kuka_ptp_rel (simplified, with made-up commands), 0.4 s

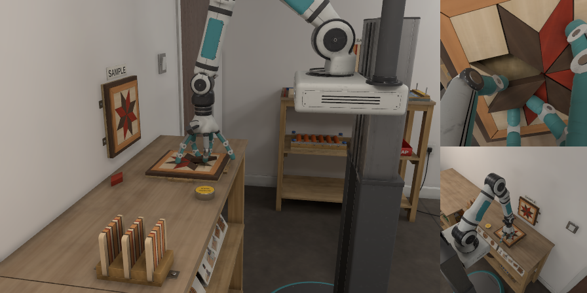R joints -2 41 124 2 15 69, 460 18 39, -1 1 -100, 36 -93 -1, 34, tips 0 -24 146, 93 -30 143, 15 20 146, -14 20 146, -94 -31 143. Torso joints 844. Base. Camera 188 1240 465, 17 -94 -30, -98 -17 0

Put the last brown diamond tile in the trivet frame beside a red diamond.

PTP_REL {A1 -0.02, A2 0.01, A3 0.00, A4 -0.04, A5 -0.03, A6 0.05}
GRIP(35.2)
SET_thumb({thumb_x 0.0, thumb_y -6.2, thumb_z 2.1})
SET_middle({middle_x 2.3, middle_y 4.0, middle_z 1.0})
SET_ring({ring_x -2.4, ring_y 4.3, ring_z 1.4})
